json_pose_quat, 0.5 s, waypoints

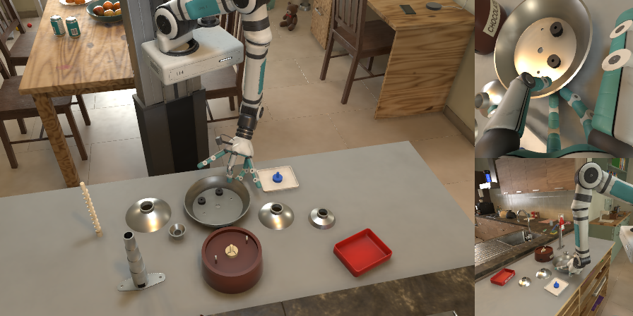R 461 -20 35, 38 -56 -74, -47 58 -67, 22, tips 0 -19 147, 113 -37 129, 11 15 147, -11 15 147, -108 -35 134. Base. Camera 1387 -552 1096, -64 38 -67, 52 86 0
{"arm": {"position": [0.461, -0.020, 0.035], "rotation": [0.095, -0.301, 0.883, -0.347], "gripper": 0.022, "thumb": [0.000, -0.019, 0.147], "index": [0.113, -0.037, 0.129], "middle": [0.011, 0.015, 0.147], "ring": [-0.011, 0.015, 0.147], "little": [-0.108, -0.035, 0.134]}, "base": [0.000, 0.000, 0.000]}

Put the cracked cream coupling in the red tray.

{"arm": {"position": [0.491, -0.027, 0.105], "rotation": [0.124, -0.174, 0.932, -0.292], "gripper": 0.026, "thumb": [0.000, -0.021, 0.147], "middle": [0.013, 0.017, 0.147], "ring": [-0.013, 0.017, 0.147], "little": [-0.112, -0.036, 0.129]}}
